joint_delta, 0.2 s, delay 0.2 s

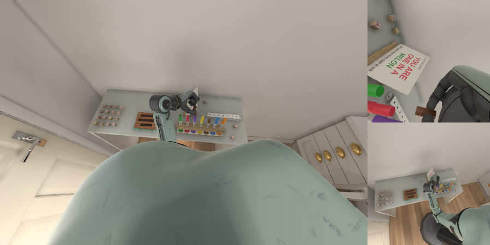R joints 21 7 135 -50 -103 -25, 378 -311 198, -48 -53 -70, 75 -66 -1, 2, tips 23 40 128, 25 68 130, 8 54 76, -13 51 68. Torso joints 664. Base. Head -33 62. Camera 84 -35 775, 39 -25 -88, -54 -84 0

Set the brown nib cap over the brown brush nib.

R574410499437641495499t501504498i501495497m500500500r500500500 B500500500
